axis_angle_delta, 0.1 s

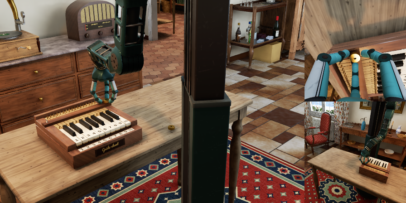R 223 -375 116, 0 1 -100, 9 100 1, 34, tips 0 -25 153, 22 13 152, -22 13 152. Base. Camera 93 971 680, -5 -92 -40, -100 6 -3

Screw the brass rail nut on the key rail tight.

position: 0.0 -0.1 -0.1; rotation: -0.02 -0.01 1.00 17.2; gripper: 3.4; index: 0.0 0.0 0.0; middle: 0.1 0.0 0.0
base: 0.0 0.0 0.0
